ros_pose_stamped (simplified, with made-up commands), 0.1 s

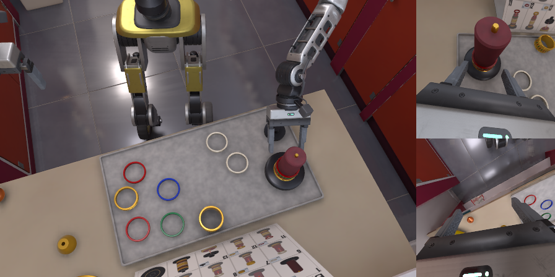R 360 -299 1091, 0 0 -100, 0 100 0, 110. L 472 380 905, 71 2 -71, 2 -100 0, 75. Base. Camera 794 137 1738, -39 2 -92, 4 100 1
right_pose: {position: {x: 0.3603, y: -0.2990, z: 1.0914}, orientation: {x: 0.000, y: 1.000, z: 0.000, w: 0.000}}
right_gripper: {position: 0.1100}
left_pose: {position: {x: 0.4718, y: 0.3805, z: 0.9050}, orientation: {x: -0.924, y: -0.009, z: -0.383, w: 0.005}}
left_gripper: {position: 0.0755}
base: {forward: 0.0000, left: 0.0000, turn_left: 0.000}

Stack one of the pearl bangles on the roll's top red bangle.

right_pose: {position: {x: 0.3605, y: -0.2990, z: 1.0913}, orientation: {x: 0.000, y: 1.000, z: 0.000, w: 0.000}}
left_pose: {position: {x: 0.4644, y: 0.3578, z: 0.9030}, orientation: {x: -0.924, y: -0.013, z: -0.383, w: 0.006}}
base: {forward: -0.0001, left: -0.0001, turn_left: 0.000}
